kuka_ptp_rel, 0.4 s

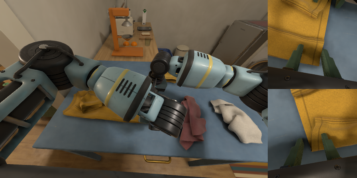R joints 118 24 -89 93 88 -84 -111, 532 -62 820, 0 10 -99, 1 99 10, 40. L joints 129 -2 -103 112 70 -91 114, 410 -53 823, 43 10 -90, 0 -99 -11, 40. Torso joints 323. Base. Head 3 48. Camera 219 4 1222, 67 3 -74, 5 -100 0

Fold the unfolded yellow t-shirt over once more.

R: PTP_REL {A1 -0.45, A2 -0.05, A3 -0.20, A4 -0.16, A5 -0.40, A6 0.36, A7 -0.10}
L: PTP_REL {A1 -0.51, A2 -0.44, A3 -0.65, A4 -0.51, A5 -0.48, A6 0.07, A7 0.05}
L: GRIP(42.7)
